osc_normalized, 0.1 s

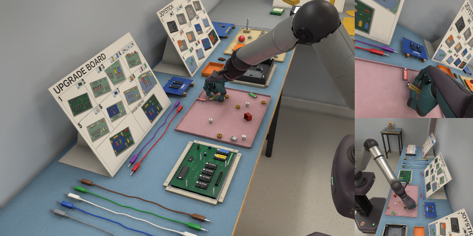R 591 -208 2, 0 0 -100, 87 -49 0, 4, tips 18 32 106, 18 60 107, 7 44 72, -10 40 65, -21 39 58. Base. Camera 276 859 693, 33 -75 -57, -92 -39 -3

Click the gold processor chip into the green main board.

[0.000, 0.000, 0.000, 0.000, 0.000, 0.000, 1.00, 0.001, 0.008, 0.001, 0.002, -0.008, 0.000, 0.000, 0.000, -0.011, 0.000, 0.000, -0.010, 0.002, 0.003, -0.007, 0.000, 0.000, 0.000]
